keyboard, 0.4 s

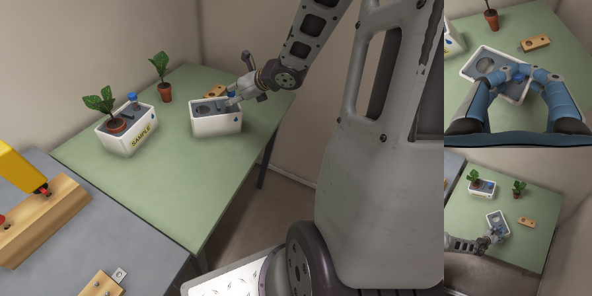R 39 391 591, -46 66 59, 78 -2 63, 0, tips 20 -5 145, 18 8 144, -18 30 147, -18 -30 146. Base. Camera 540, 0 75 67, 100 0 0

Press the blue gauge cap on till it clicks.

> r13 thumb 3 0 -1 index 0 2 0
